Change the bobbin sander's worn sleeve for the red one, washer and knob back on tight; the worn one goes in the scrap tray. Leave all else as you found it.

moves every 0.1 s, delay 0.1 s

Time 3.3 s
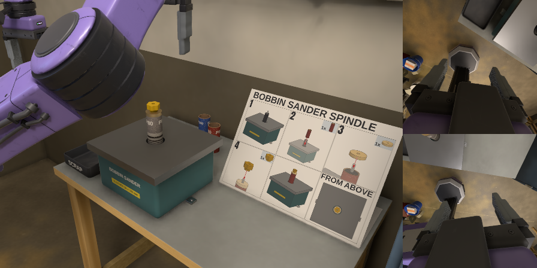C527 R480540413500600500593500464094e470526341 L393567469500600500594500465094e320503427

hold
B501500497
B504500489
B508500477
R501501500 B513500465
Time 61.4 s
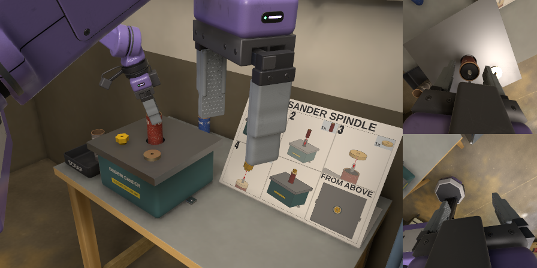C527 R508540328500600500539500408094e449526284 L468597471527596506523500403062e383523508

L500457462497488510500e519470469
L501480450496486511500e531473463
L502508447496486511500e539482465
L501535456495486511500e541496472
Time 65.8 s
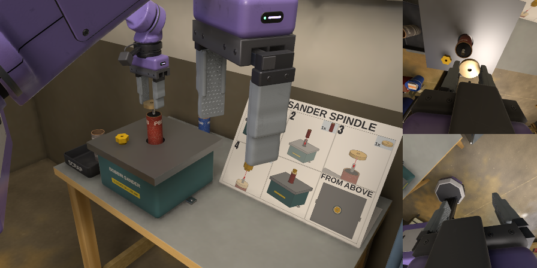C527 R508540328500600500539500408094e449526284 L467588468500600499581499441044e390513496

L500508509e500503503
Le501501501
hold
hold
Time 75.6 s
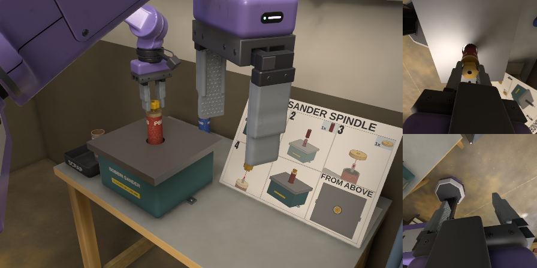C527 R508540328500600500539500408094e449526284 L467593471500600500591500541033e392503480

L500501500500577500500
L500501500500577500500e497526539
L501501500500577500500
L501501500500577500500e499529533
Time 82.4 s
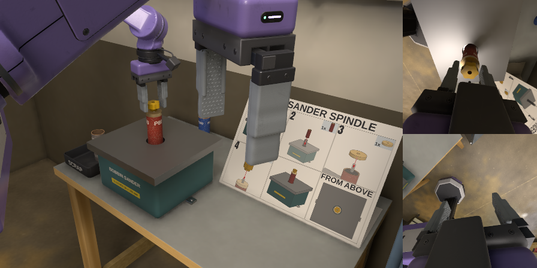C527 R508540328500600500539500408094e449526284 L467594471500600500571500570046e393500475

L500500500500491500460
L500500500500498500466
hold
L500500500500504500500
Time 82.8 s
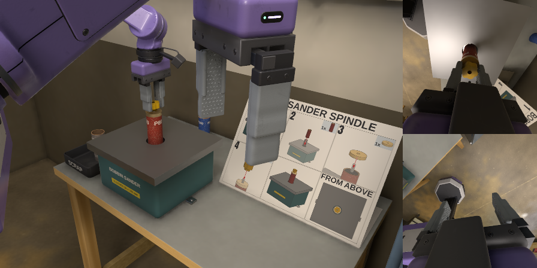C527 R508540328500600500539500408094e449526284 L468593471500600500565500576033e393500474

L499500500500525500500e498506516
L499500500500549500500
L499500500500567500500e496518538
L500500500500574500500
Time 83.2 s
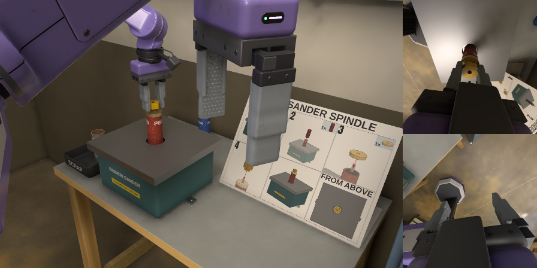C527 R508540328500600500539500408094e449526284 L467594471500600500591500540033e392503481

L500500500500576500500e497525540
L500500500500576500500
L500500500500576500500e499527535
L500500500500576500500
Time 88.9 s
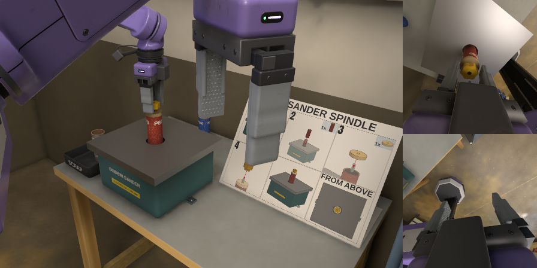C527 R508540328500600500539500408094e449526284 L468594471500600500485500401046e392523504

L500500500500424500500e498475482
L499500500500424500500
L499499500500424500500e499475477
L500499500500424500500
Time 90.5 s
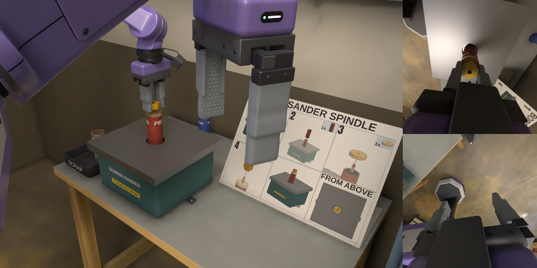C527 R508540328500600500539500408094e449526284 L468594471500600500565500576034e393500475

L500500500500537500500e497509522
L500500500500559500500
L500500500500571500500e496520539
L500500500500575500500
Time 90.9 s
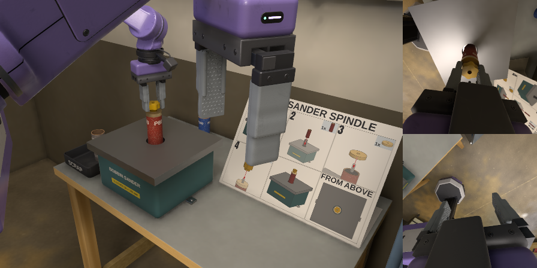C527 R508540328500600500539500408094e449526284 L467594471500600500598500519034e392504483

L500500500500576500500e497526538
L500500500500576500500
L500500500500576500500e499528533
L501500500500576500500
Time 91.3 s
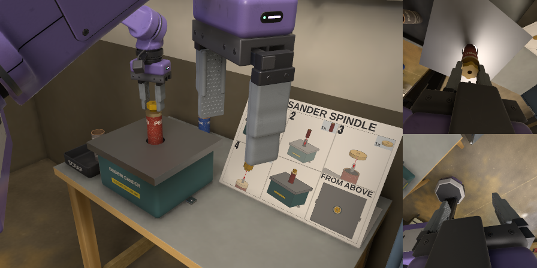C527 R508540328500600500539500408094e449526284 L467594471500600501583500445034e391512495

L501500500500576501500e502529527
L501500500500576501500
L501500500500576501500
L501500500500576500500e502527518
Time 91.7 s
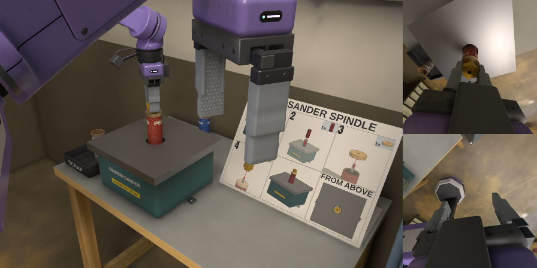C527 R507540328500600500539500408094e449526284 L467594471500600500510500400034e392521503

L501500500500576500500
L501500500500576500500e503527515
L501500499500576500500
L501500499500577500500e504525512
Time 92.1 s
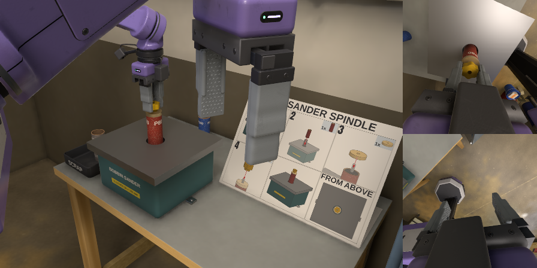C527 R507540328500600500539500408094e449526284 L467594471500600500422500438034e392530508

L501500499500577500500
L501500499500576500500
L501500499500576500500e504524508
L500500499500576500500
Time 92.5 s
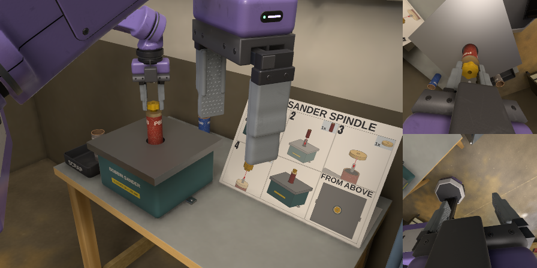C527 R508540328500600500539500408094e449526284 L467594471500600500401500511034e394537511

L500500499500576500500
L500500499500577500500e504522505
L500500499500577500500
L500500499500577500500
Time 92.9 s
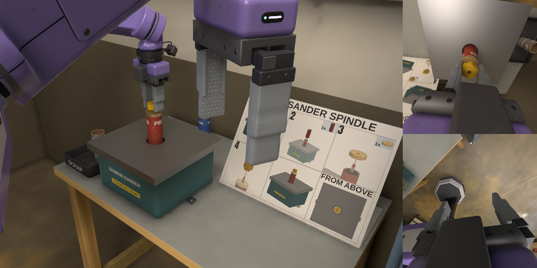C527 R508540328500600500539500408094e449526284 L468594471500600500456500590034e395545513

L500500499500576500500e505523503
L500500499500576500500
L499500500500576500500
L499500500500576500500e504521501
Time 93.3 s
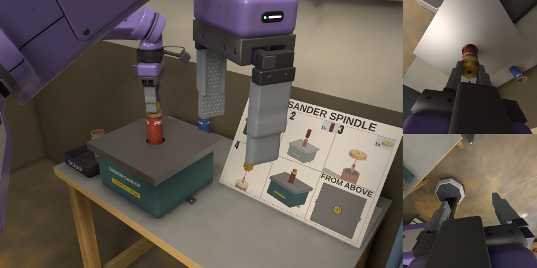C527 R508540328500600500539500408094e449526284 L468594471500600500542500591034e396552514

L499500500500576500500
L500500500500563500500
L500500500500539500500
hold
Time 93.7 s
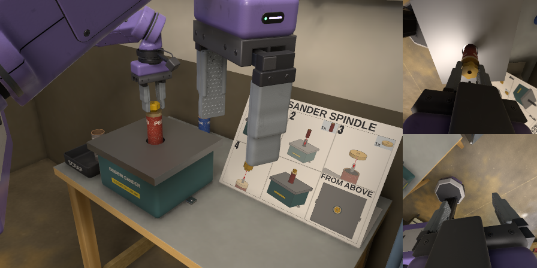C527 R508540328500600500539500408094e449526284 L467594471500600500588500548034e398558514

L500500501500505500500
hold
hold
hold
L500500501500500500512
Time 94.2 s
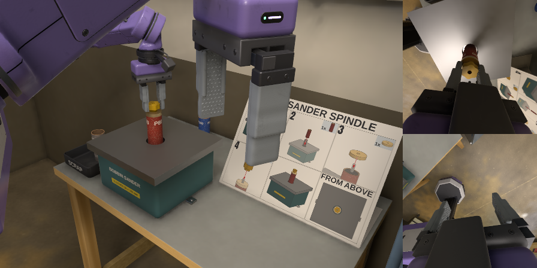C527 R508540328500600500539500408094e449526284 L467594471500600500590500544034e398558514

L500500501500496500500
L500500500500475500500e498497501
L500500499500451500500
L500500499500433500500
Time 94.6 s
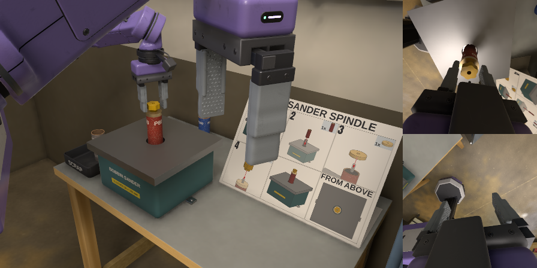C527 R508540328500600500539500408094e449526284 L468594471500600500583500556046e398557514

L500500500500426500500e495480500
L499500500500424500500
L499500500500424500500
L500499500500424500500e495480498
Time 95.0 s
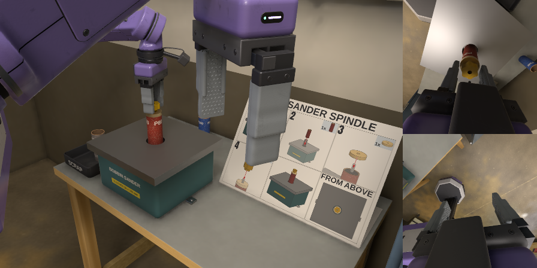C527 R508540328500600500539500408094e449526284 L467594471500600500512500599046e396549514

L500499500500424500500
L500499500500424500500
L500500501500424500500e496480496
L500500500500424500500
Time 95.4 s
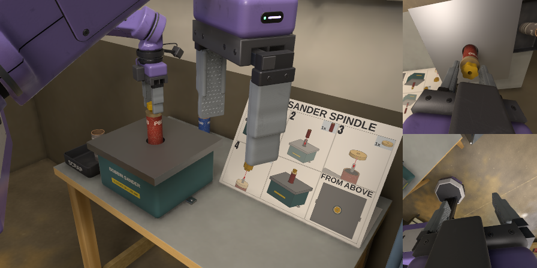C527 R508540328500600500539500408094e449526284 L468594471500600500431500572046e394542513

L500500500500424500500e497481495
L500500500500424500500
L500499500500424500500
L499499500500424500500e497478491
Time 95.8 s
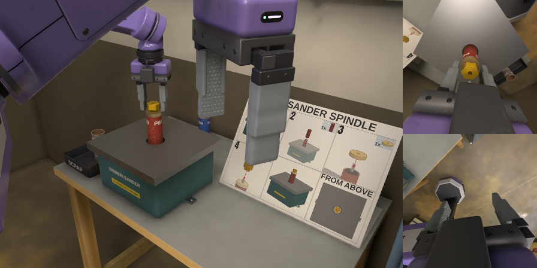C527 R508540328500600500539500408094e449526284 L468594471500600500402500481046e393535510

L500499500500424500500
L499500500500424500500e497478489
L500500500500423500500
L500500500500423500500e498477486
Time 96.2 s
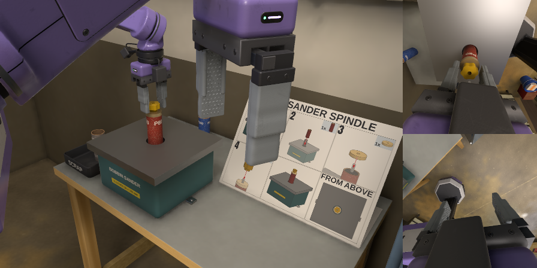C527 R508540328500600500539500408094e449526284 L467594471500600500454500411046e392527507

L500499500499424500500
L500499500499424500500
L500499500500424500500e498474480
L500500500500424500500
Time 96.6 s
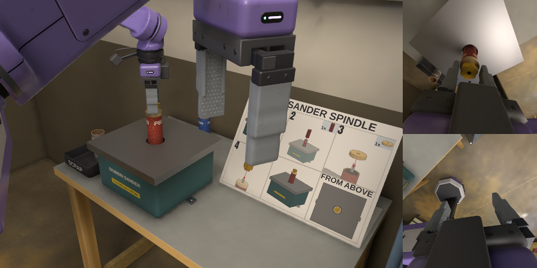C527 R508540328500600500539500408094e449526284 L467594471500600500530500404046e392518500

L500500500500424500500e500475477
L500500500500424500500
L500500501500424500500e500475470
L500500501500424500500
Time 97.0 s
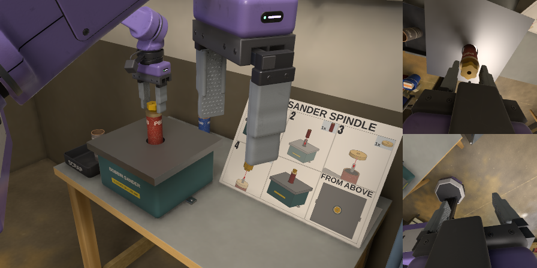C527 R508540328500600500539500408094e449526284 L467594471500600500593500463046e392509491

L500499500500424499500e501478466
L500499500500424499500
L499499500500428500500
L500500501500449500500
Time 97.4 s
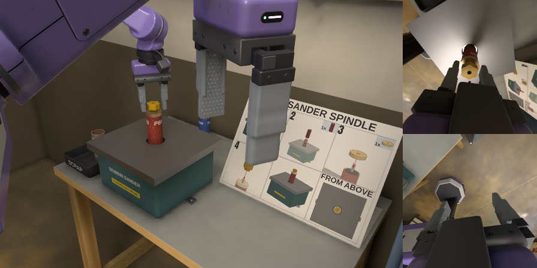C527 R508540328500600500539500408094e449526284 L467594471500600500587500549046e393502479

L500500501500473500460
L500500500500491500460
L500500501500498500466
hold
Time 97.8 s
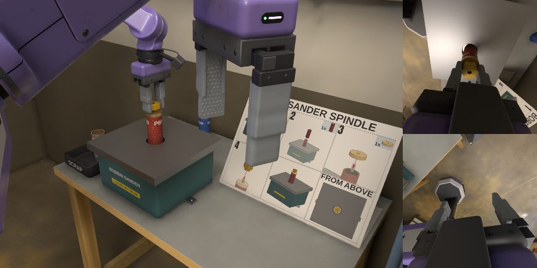C527 R508540328500600500539500408094e449526284 L468594471500600500565500576034e393500474

L500500501500505500500
L500500500500525500500
L500500500500549500500
L500500500500567500500e496516535
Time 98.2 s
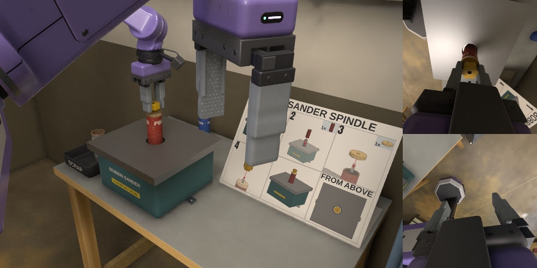C527 R508540328500600500539500408094e449526284 L468594471500600500576500565034e393502478

L500500501500574500500
L500500501500575500500e496524540
L500500501500576500500
L500500501500576500500e498527535
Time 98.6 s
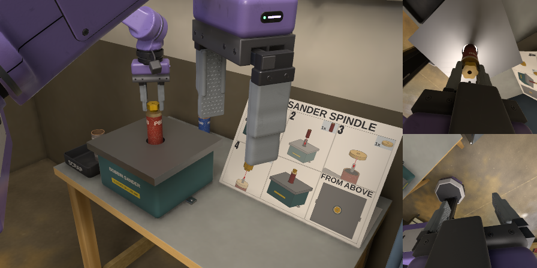C527 R508540328500600500539500408094e449526284 L467594471500600501599500486034e392509490

L501500501500576500500
L501500501500576500500e501528529
L501500500500576500500
L501500500500576500500e502529523
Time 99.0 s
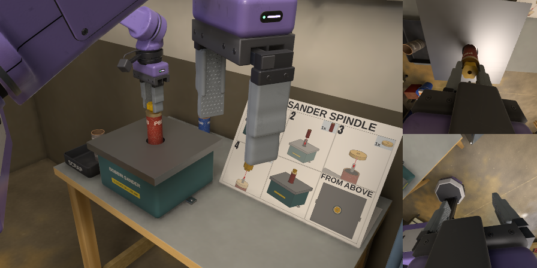C527 R507540328500600500539500408094e449526284 L467594471500600500552500414034e391517500

L501500500500576500500
L501500500500576500500e503528518
L501500500500576500500
L501500500500576500500e504526514
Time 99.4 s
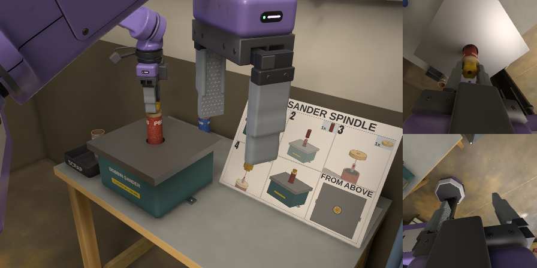C527 R507540328500600500539500408094e449526284 L467594471500600500466500406034e392526506

L501500499500576500500
L501500499500576500500e504525511
L501500499500577500500
L501500499500577500500e504524509
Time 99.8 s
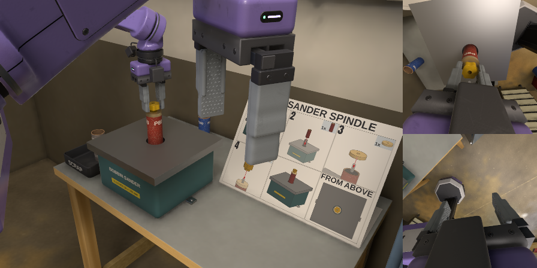C527 R508540328500600500539500408094e449526284 L467594471500600500406500467034e393534510

L501500499500577500500
L500500499500576500500e505523506
L500500499500576500500
L500500499500576500500
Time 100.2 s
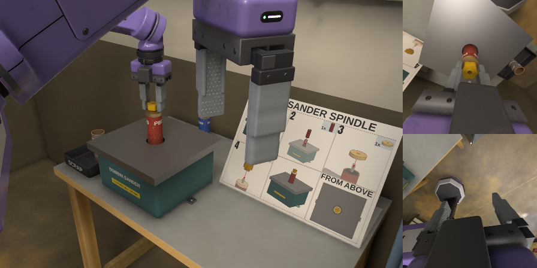C527 R508540328500600500539500408094e449526284 L467594471500600500415500553034e394542513

L500500499500576500500e504521504
L500500499500576500500
L500500499500577500500e503523504
L499500500500577500500
